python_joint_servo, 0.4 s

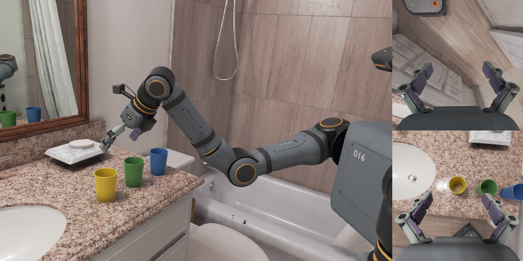R joints 67 -2 72 -24 -110 -153, 690 -286 187, 44 -37 -82, -64 -77 0, 106. L joints 0 137 117 134 -71 19, 401 338 143, 0 0 -100, 0 100 0, 106. Torso joints 590. Camera 660 517 484, -22 -93 -29, -98 20 8
right.servo_j([1.174, -0.031, 1.256, -0.425, -1.918, -2.675])
right.gripper.move(0.106)
left.servo_j([0.006, 2.400, 2.038, 2.346, -1.238, 0.328])
left.gripper.move(0.106)
torso.move(0.590)

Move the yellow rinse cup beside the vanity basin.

finish()
